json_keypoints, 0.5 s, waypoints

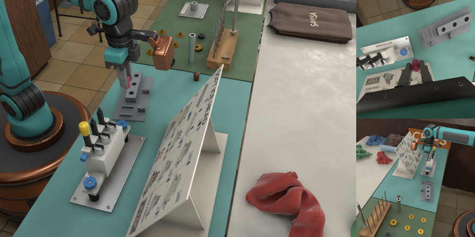R 660 -127 1006, 0 1 -100, -10 99 1, 22. Camera 1051 -754 1572, -25 67 -70, 93 36 0
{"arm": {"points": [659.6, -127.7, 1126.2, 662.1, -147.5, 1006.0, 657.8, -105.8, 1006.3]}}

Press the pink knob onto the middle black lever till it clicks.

{"arm": {"points": [649.2, -255.9, 1165.2, 650.5, -266.2, 1045.2, 648.4, -246.2, 1045.2]}}
